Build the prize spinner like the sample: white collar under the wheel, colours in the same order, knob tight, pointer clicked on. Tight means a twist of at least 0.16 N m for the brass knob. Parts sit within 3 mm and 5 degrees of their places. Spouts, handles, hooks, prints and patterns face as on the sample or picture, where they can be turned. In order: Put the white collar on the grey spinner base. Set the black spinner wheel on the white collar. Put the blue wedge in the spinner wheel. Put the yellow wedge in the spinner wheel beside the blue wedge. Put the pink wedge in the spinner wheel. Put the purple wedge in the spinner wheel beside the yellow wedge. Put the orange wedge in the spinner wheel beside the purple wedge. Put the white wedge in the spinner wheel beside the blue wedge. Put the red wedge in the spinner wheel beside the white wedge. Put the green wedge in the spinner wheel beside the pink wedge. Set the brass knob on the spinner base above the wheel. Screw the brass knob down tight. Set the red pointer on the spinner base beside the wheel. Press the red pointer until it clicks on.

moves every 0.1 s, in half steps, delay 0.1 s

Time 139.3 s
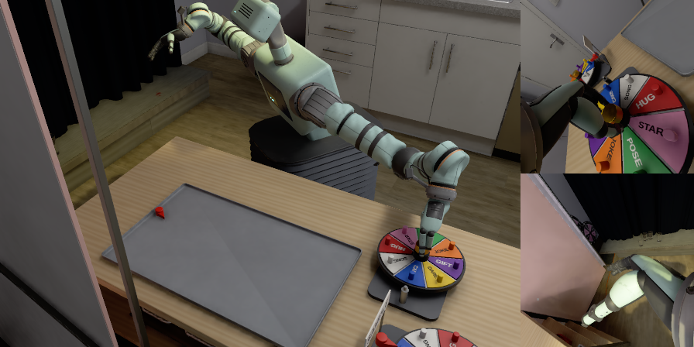C537 R410669658473542413416534543081t513490603i518589604m503590605e457677750 L591703448501600501516499599023t513486604i512436605m505463562e603700530

L501496502500392500500
L502496503500392500500t500497500i500502500e506448491
L501498502498392501500t500495500i500504500
L500496500498398501500i500504500
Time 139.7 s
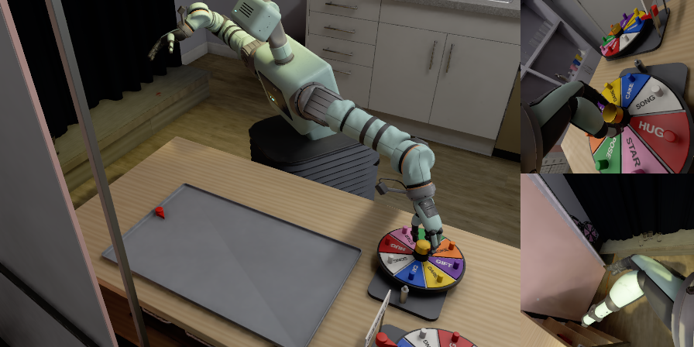C537 R410669658473542413416534543081t513490603i518589604m503590605e457677750 L591703448500600501439500579021t513484604i512437605m505463562e605690528

L500496500498436501500t500496500i500504500
L501496502500478500500t500501500i501500500
L502496503500496500500t501495499i501505499
L502496503498508501500t501490498i501510498m500500497
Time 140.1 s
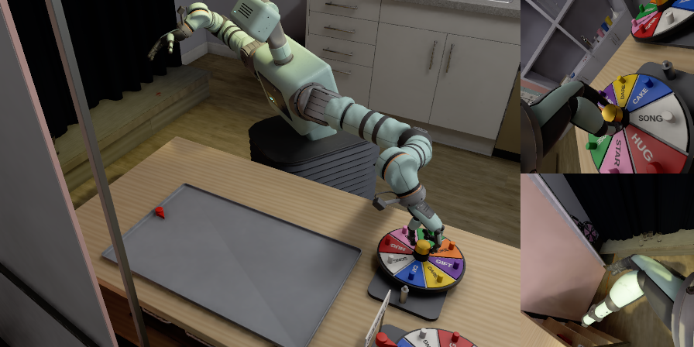C537 R410669658473542413416534543081t513490603i518589604m503590605e457677750 L591703448500600501419500558019t513482604i513438605m505463562e603683526

L501496502498546501500t501486497i501513497
L498496501501588502500
L501496502500606500500t500487497i501513497m500500497e501580519
L502496503498608501500i502513497
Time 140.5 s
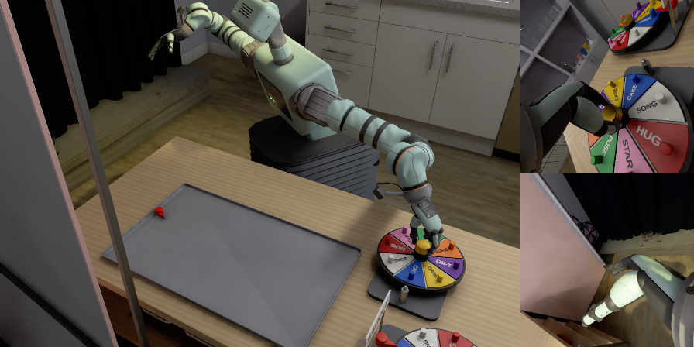C537 R410669658473542413416534543081t513490603i518589604m503590605e457677750 L591703448500600501461499592016t514480604i512440605m505463559e605696530

L502496503500608500500t499487497m500500497
L501496502500610500500m500500497e483516485
L501494502498610501500
L501496502498610501500t499490498i501510498e474474462
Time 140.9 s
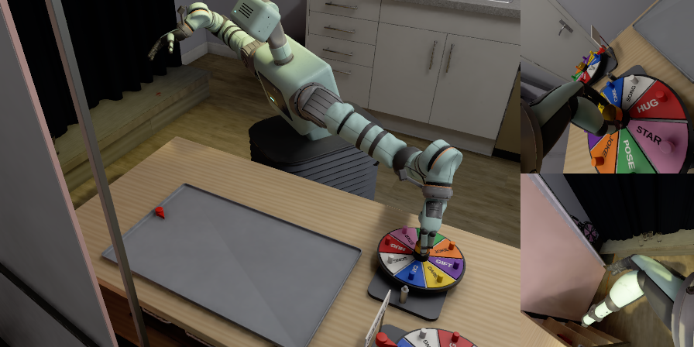C537 R410669658473542413416534543081t513490603i518589604m503590605e458677750 L591703448500600501542499591016t514480604i513440605m505463555e602700527

L501496502499608498500t500497500i500503500m500500501
L501494502499602498500t500501500i500499500
L501494502499564498500t500501500i500498500
L501496502499514498500t500502500i500497500m500500501
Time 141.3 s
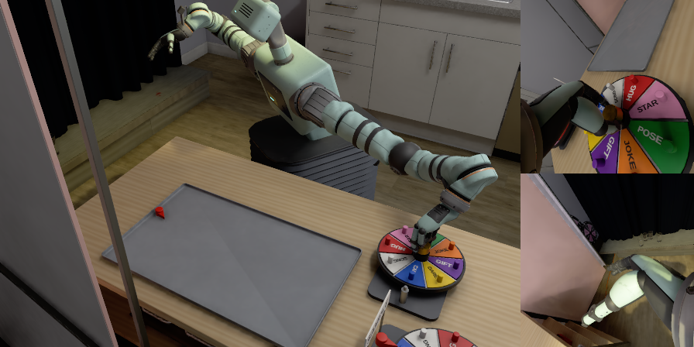C537 R410669658473542413416534543081t513490603i518589604m503590605e458677750 L591703448500600500590500544018t514482605i513439605m505463556e596689519

Re500496500 L502496503502456499500t500502500i500497500e515538519
L502496503502412499500i500499500
L501498502500394500500t499503500i500499500m500500501e532558546
L501498502497392499500m500500503
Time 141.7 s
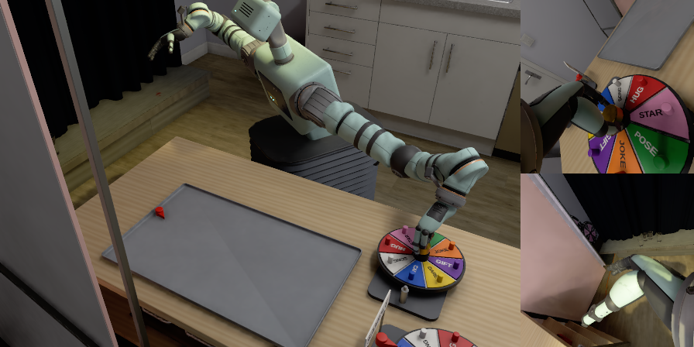C537 R410669658473542413416534543081t513490603i518589604m503590605e458677750 L591703448500600501554499584021t514484605i513437605m505463557e601698526

L499496503497392499500i500499500e523514530
L499496503500392500500m500500504
L501498502501392502500m500500503e512464504
L501498502498392501500t499496500i500502501m500500503
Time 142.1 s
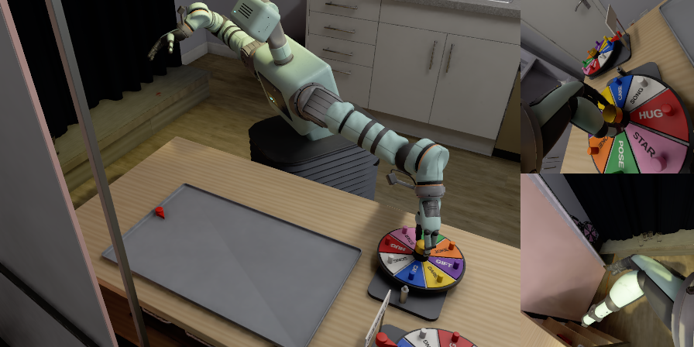C537 R410669658473542413416534543081t513490603i518589604m503590605e457677750 L591703448500600501475499597023t513486605i512436605m505464561e605697531

L501498502498390501500t499494500i500504501
L501496502500398500500
L501494502499438498500t500495500i500507500
L501496502497478499500t500499500i500504499
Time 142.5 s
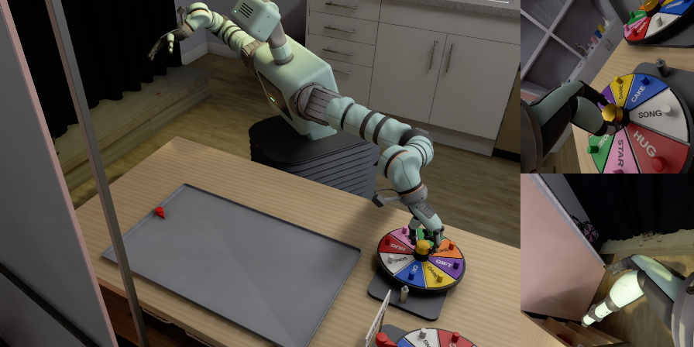C537 R409669658473542413416534543081t513490603i518589604m503590605e458677750 L591703448501600501420500560018t512481605i512438606m505464562e604682526

Lt502494499i501509498m500500499
L501496502501508502500t502489497i502513497m500500497
L500496500501546502500t502491498i501509498
L498496501499586503500t501493499i501507499m500500497
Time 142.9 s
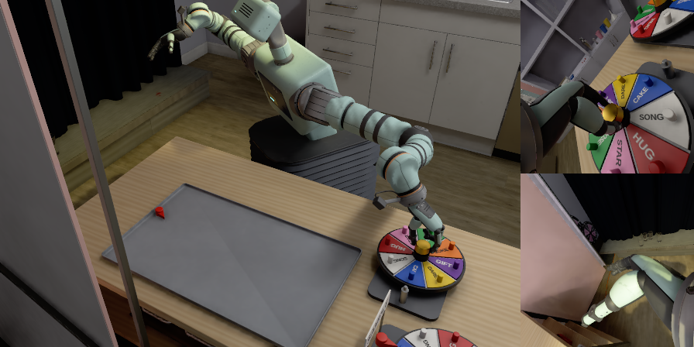C537 R410669658473542413416534543081t513490603i518589604m503590605e458677750 L591703448500600501428499570017t512481604i512440606m505463560e605686527

L499496503498606501500t501493499i501508499m500500497e504578519
L501496502498610501500t502492498i502510498
L500496500500610500500t502491498i502512498m500500497
L498496501499608498500t501489497i502513497e480524485
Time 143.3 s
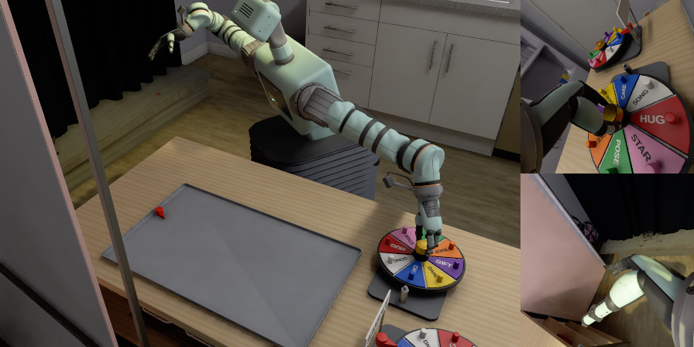C537 R410669658473542413416534543081t513490603i518589604m503590605e458677750 L591703448500600501502499600017t512481604i512439606m506463557e605699531

L499496503498608501500t501487497i502514497m500500497
L499494503500610500500t501490498i501511498
L499494503500610500500t501497500i501503500m500500501e467450452
L499494503500602500500t501501500i501499500
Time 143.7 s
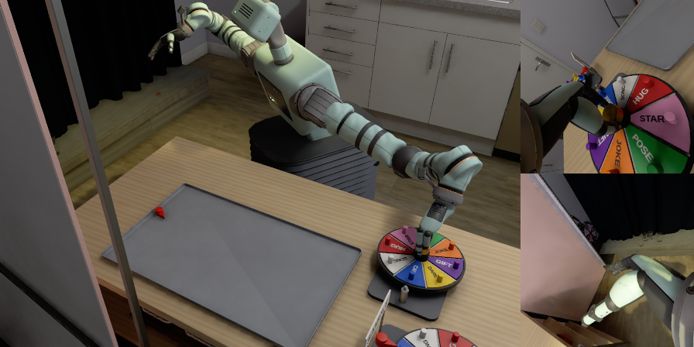C537 R410669658473542413416534543081t513490603i518589604m503590605e457677750 L591703448500600501574500567017t512481604i512440606m506463555e599695523

L498494504499564498500t500501500i500498500
L499494506499522498500t500502500i500497500
L502496503t500502500i500496500
Lt500504500i500496500
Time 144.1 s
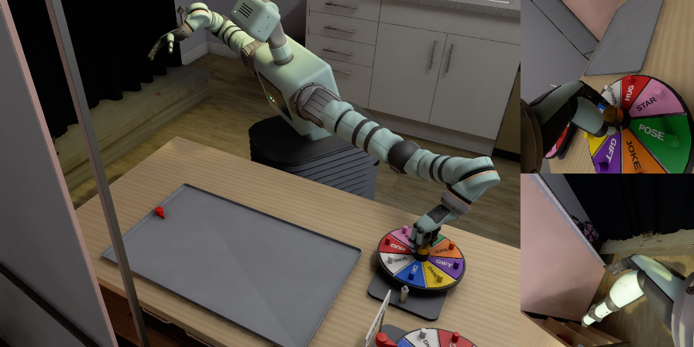C537 R410669658473542413416534543081t513490603i518589604m503590605e458677750 L591703448500600500590500543021t513484605i512437606m505463556e595689519

Lt500503500m500500501
L501496502500494500500i500499500m500500503
L502496503502456499500m500500504
L502498503502412499500m500500504e532562543
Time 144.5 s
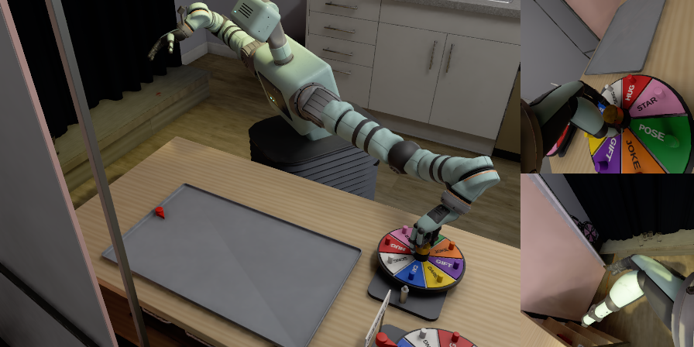C537 R410669658473542413416534543081t513490603i518589604m503590605e457677750 L591703448500600501583499556025t512486605i512435606m505464559e598691521

L502498503500394500500m500500503
L499496503498392501500i500501500e529534543
L499496503498392501500
L499498503498392501500m500500501e519492521
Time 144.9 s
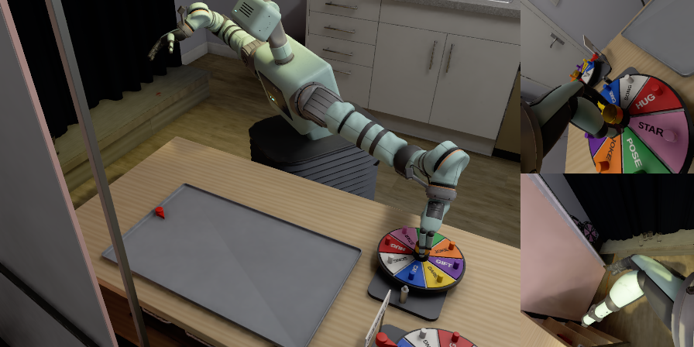C537 R410669658473542413416534543081t513490603i518589604m503590605e458677750 L591703448500600501516499599024t512486605i512435606m505464562e605699530

L501498502500392500500
L500496500500392500500t500497500i500504500
L501496502500392500500t500495500i500507500e493430476
L501496502498398501500t500495500
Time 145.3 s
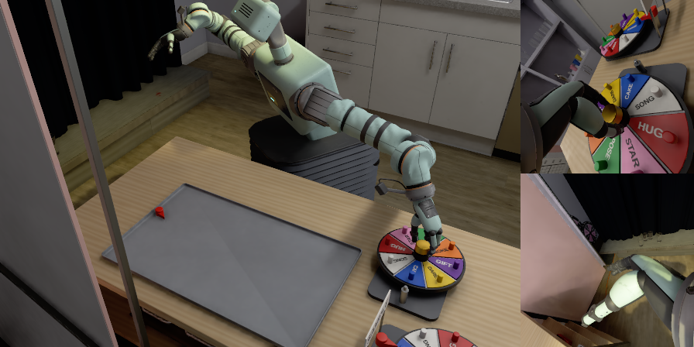C537 R410669658473542413416534543081t513490603i518589604m503590605e458677750 L591703449500600501439499579022t513485605i512437606m505464562e606688529

L501496502497436499500t500495500i500502500
L501496502t500495500
L501496502500496500500t500495500
L501496502501506502500t500496499i501509498
